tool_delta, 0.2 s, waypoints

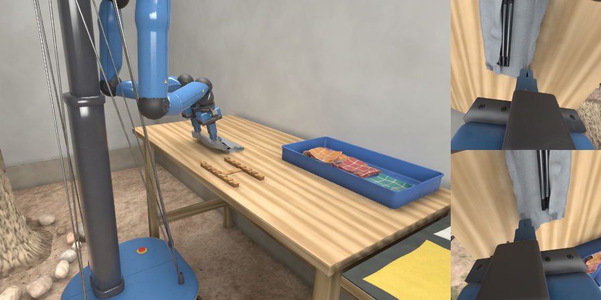R -45 405 1359, 20 97 15, 81 -25 53, 1. L -123 406 1476, 21 97 12, -81 25 -53, 2. Base. Camera 478, 0 32 95, 100 -1 0

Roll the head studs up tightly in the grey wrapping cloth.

R500488507498500500499 L500510506503501500499
